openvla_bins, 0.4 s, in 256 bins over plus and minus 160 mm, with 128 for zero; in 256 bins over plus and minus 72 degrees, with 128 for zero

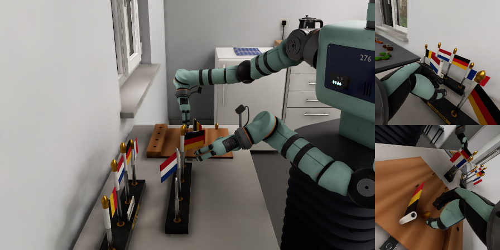R -6 -6 1420, 1 92 38, -1 38 -92, 31, tips 13 18 104, 20 61 106, 5 61 105. L 39 80 942, -67 31 67, 59 -32 74, 13, tips 13 -27 104, 18 -52 105, 4 -52 105. Base. Camera 589, -1 -92 -38

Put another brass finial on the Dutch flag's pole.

130 142 132 129 128 128 77 128 132 128 128 124 128 128 125 128 128 128 128 128 128 128 44 128 128 128 128 128 128 128 128 128 128 128 128
